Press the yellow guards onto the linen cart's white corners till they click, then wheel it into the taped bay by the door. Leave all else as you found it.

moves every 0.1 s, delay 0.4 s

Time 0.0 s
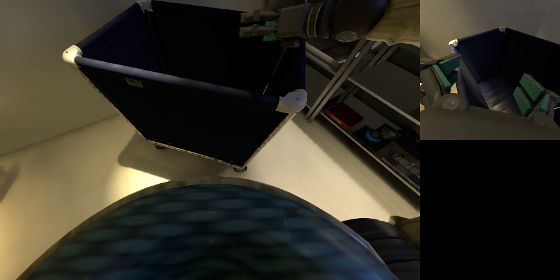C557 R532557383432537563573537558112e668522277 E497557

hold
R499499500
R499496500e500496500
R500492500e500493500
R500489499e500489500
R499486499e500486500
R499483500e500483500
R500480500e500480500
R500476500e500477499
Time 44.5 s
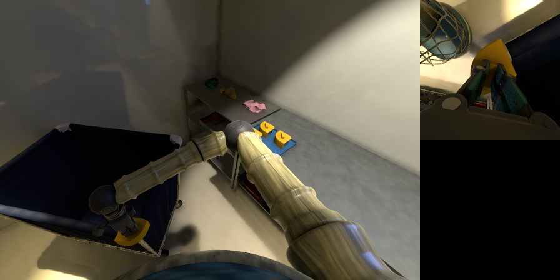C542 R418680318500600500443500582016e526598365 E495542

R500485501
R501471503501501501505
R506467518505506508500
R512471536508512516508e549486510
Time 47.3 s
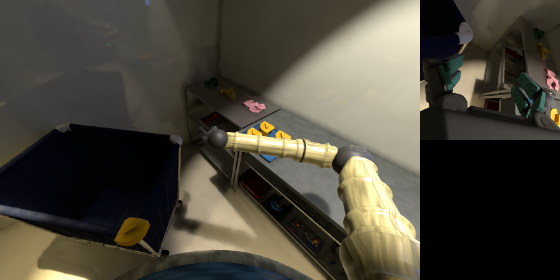C542 R497653429477561575583472549105e623610344 E495542

R555502527481515502500e503488501
R555502525480515501500e499490503
R555502524479515501500e494492506
R555501523479515501503e490493508
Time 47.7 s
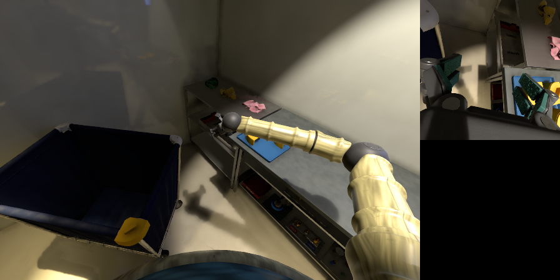C542 R521654443490577563593486533109e628605342 E495542

R555502522478515501500
R554501521478514501500
R545501517482512501500
R534501513486510500500
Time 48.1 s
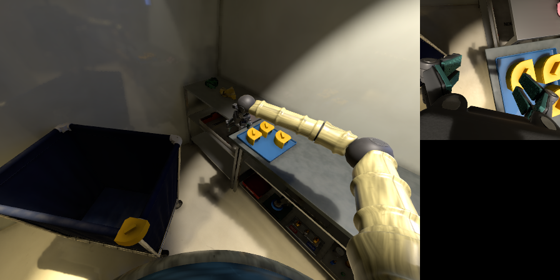C542 R546655454498592538599496513109e628600343 E495542

R519500507492505499500
hold
hold
hold
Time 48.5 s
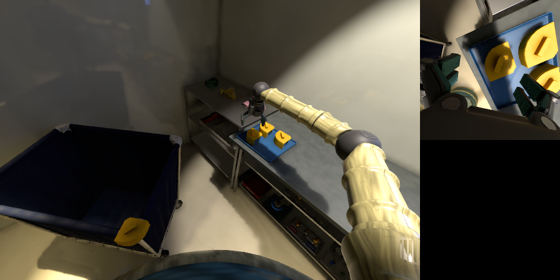C542 R570656462499600507600501492112e620597349 E495542

hold
hold
R498511500500501500460
R497523500500501500460
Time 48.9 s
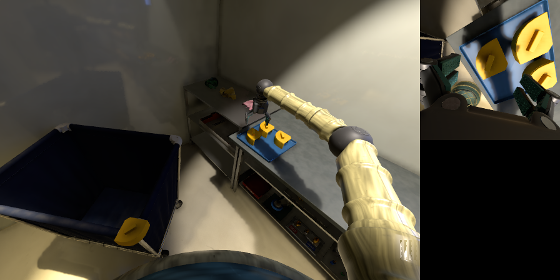C542 R575656464500600500599500488112e617596352 E495542

R497530501500500500460e495516499
R498529501501500500460e496517499
R499527500500501500462
R499520500
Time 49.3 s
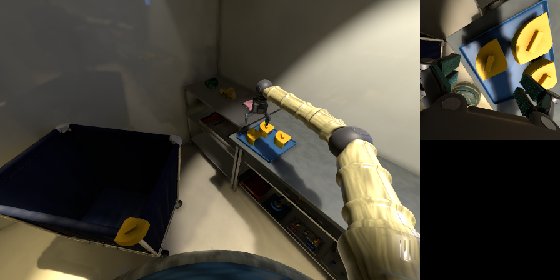C542 R574659464500600500599500487110e616598352 E495542

R498512499
hold
hold
R500499500501500500460
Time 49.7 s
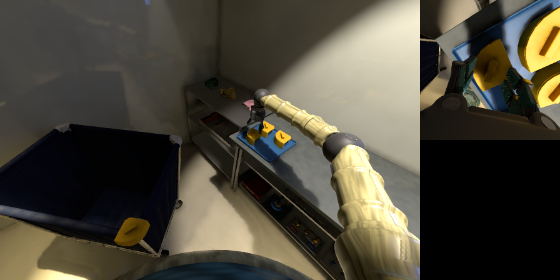C542 R574672465500600499599500486042e613604352 E495542

hold
hold
hold
hold
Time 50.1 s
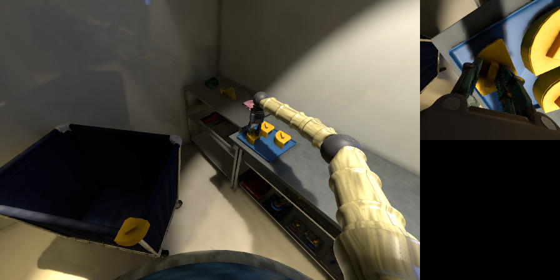C542 R573674465500600500599500486041e613604352 E495542

hold
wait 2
R498499500
hold
hold
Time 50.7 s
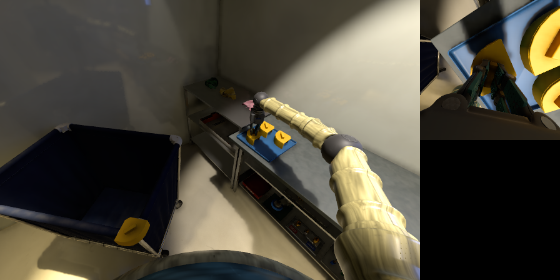C542 R574674465500600500599500486016e614604351 E495542

hold
R500484500
R500467499
R499454498
R499450494502500500500
R499453484508501499500e534486481
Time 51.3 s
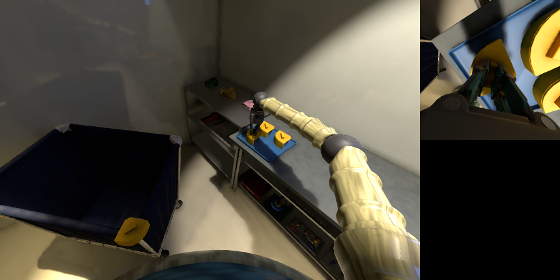C542 R573673464500600500599500486016e614603351 E495542

R499462472514502499500
R500472463518503500500
R499479458520504501500
R497485452520504501500e551500454
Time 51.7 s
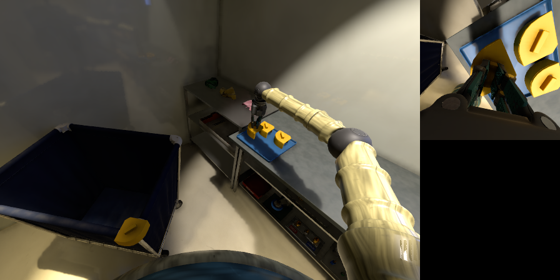C542 R573656464500600502599500486016e618596351 E495542

R497489446520505501500e547504451
R497492441521505501500e543503450
R497493440520505501500e538500452
R496495439519504502500e533502453
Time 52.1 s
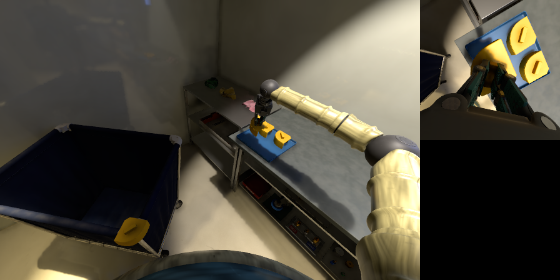C542 R572643449503596529598503482016e640593335 E495542

R495493441519504502500
R496492443518504502500
R497493452515503502500
R497495464511502501500
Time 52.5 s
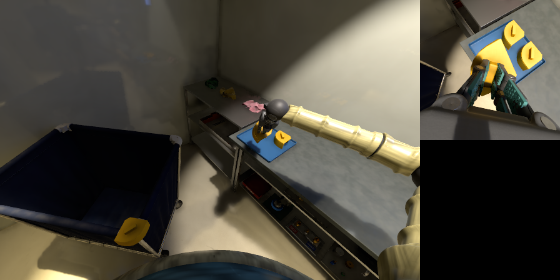C542 R571638424505582557597510476016e659594313 E495542

R498497482506502501500
R499500495
hold
hold
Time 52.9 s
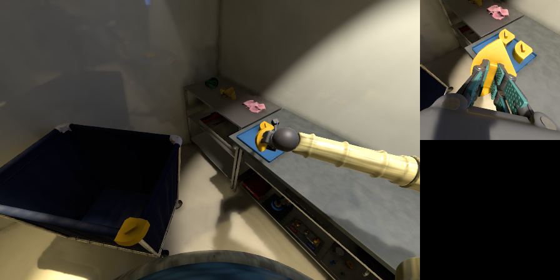C542 R569635400507564577595520475016e669593296 E495542

hold
hold
B500500502
B498500508
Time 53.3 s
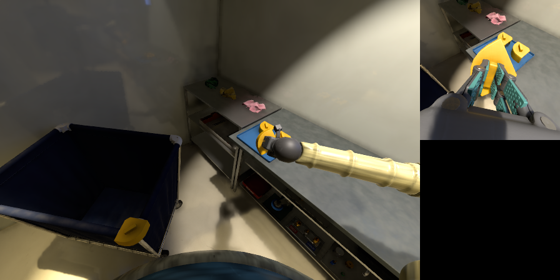C542 R569634395508560580594522475016e671593293 E495542

B496500515
B495500523
R498499500 B494500530
R498499501 B492500537
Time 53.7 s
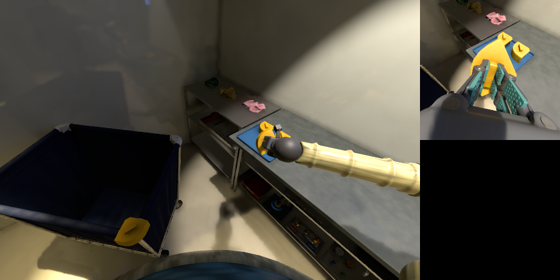C542 R569634395507560580594522475016e671593293 E495542

R498499500 B490500544
B488499551
R498499499500499499500 B487499556
R498499500 B486499561
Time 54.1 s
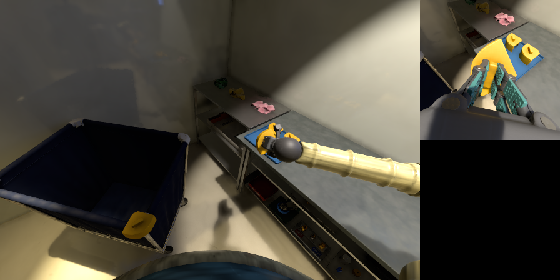C542 R569634396507560580594522475016e671593293 E495542

B485499565
R499499500 B484499571
B483499573
B482499576
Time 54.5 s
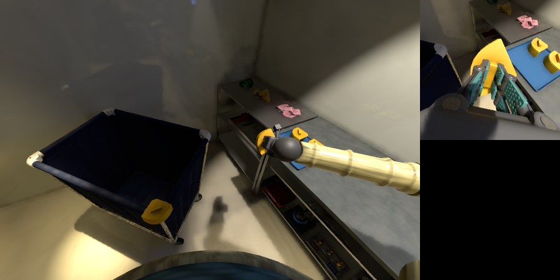C542 R569634396507560580595521475016e670593293 E495542

B482499579
R499499499 B482498582
B482498581
B481498580
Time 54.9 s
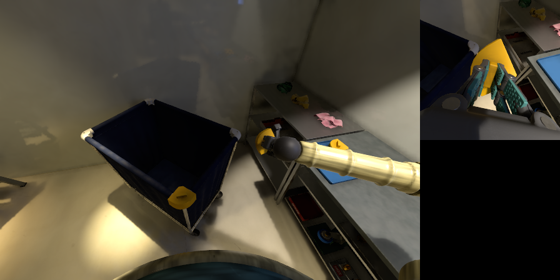C542 R568634396507560580595521476016e668593298 E495542

B481498580
B482498580
B482498577
B483498574
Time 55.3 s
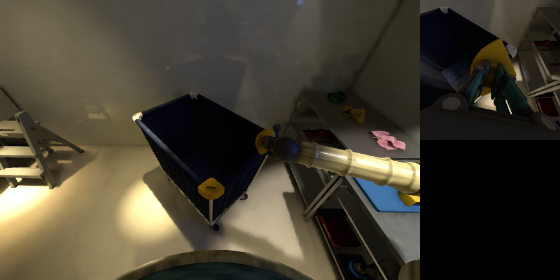C542 R568634396507560580595521476016e670593294 E495542

B484499572
B484499568
B485499565
B487499561
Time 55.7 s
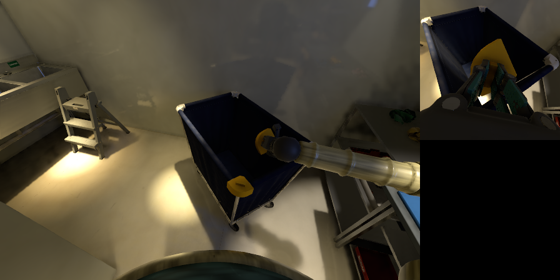C542 R568634396507560580595521476016e670593294 E495542

B488499554
B489499548
R501499498 B491499541
B492499534
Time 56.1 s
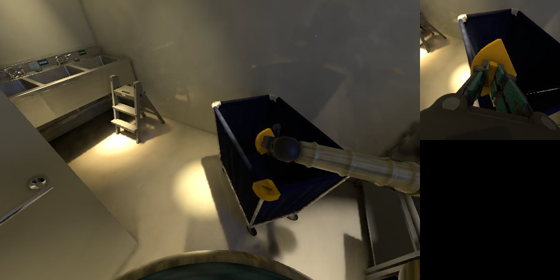C542 R568634396507560580595521476016e669593297 E495542

B494499528
B496499521
R501499500 B497499513
B499499506
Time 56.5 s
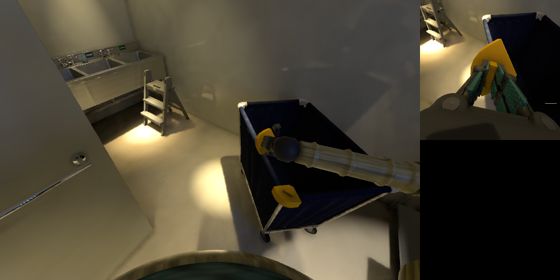C542 R569634396507560580595521476016e670593294 E495542

R501499499
hold
hold
hold
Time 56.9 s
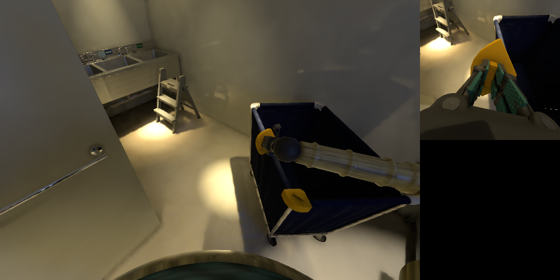C542 R569634395507560580595521476016e671593293 E495542

R499499499
hold
hold
B500500500
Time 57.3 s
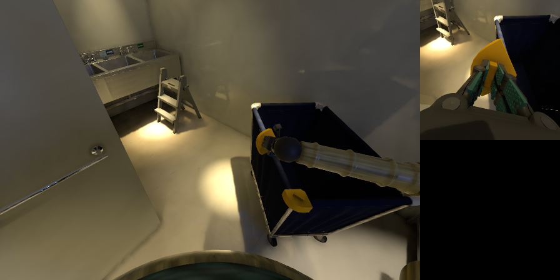C542 R569634395507560580595521476016e671593293 E495542

B504500500
B511500501
B520500503
B528500506
B536501508
B543501509
